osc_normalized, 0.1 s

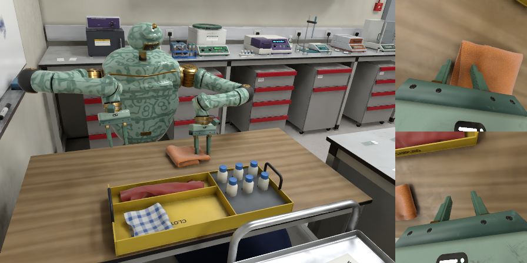R 532 -176 917, 37 4 -93, 10 -99 -1, 45. L 525 177 819, 34 -7 -94, 6 -99 10, 45. Base. Camera 1543 -262 1462, -83 34 -44, 35 93 5

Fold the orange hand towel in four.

[0.000, 0.000, 0.000, 0.000, 0.000, 0.000, 0.19, 0.002, -0.001, -0.009, 0.000, 0.000, 0.000, 0.18, 0.000, 0.000, 0.000]
